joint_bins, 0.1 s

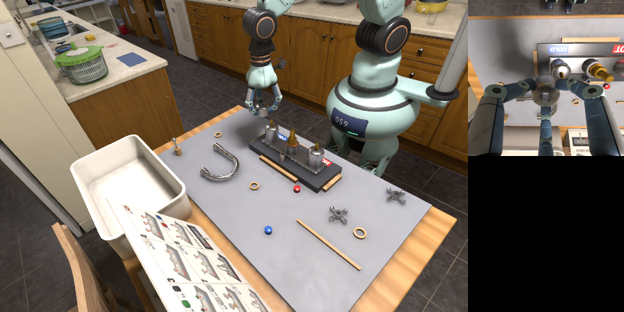R joints 18 16 115 1 44 -78, 409 -132 1031, 1 -1 -100, 50 86 -1, 39, tips 0 -28 146, 23 13 146, -24 14 146. Torso joints 314. Base. Camera 896 406 1472, -41 -63 -66, -77 62 -12

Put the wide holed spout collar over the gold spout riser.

118 123 131 128 129 137 45 128 128 128 128 128 128 128 128 128 128 128 128 128
